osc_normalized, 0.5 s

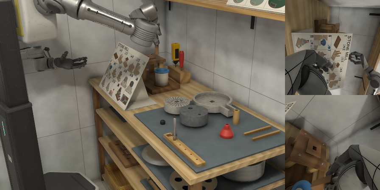R 675 -196 1084, 23 -16 -96, 64 76 3, 14, tips 16 34 134, 26 64 136, 7 65 135, -11 47 60. L 295 62 1035, 20 -85 49, -84 11 53, 104, tips 9 10 133, 25 -112 135, 6 -113 135, -11 -113 131. Base. Camera -583 -1577 1520, 59 72 -37, 76 -65 -3

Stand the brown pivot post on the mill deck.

[0.256, 0.677, -0.102, -0.010, 0.001, 0.492, 1.00, 0.000, 0.000, 0.000, 0.000, 0.000, 0.000, 0.000, 0.000, 0.000, 0.000, 0.000, 0.000, 0.000, 0.004, 0.000, 0.000, 0.000, 0.000, -1.00, 0.000, 0.000, 0.000, 0.000, 0.000, 0.000, 0.000, 0.000, 0.000, 0.000, 0.000, 0.000, 0.000, 0.000, 0.000]
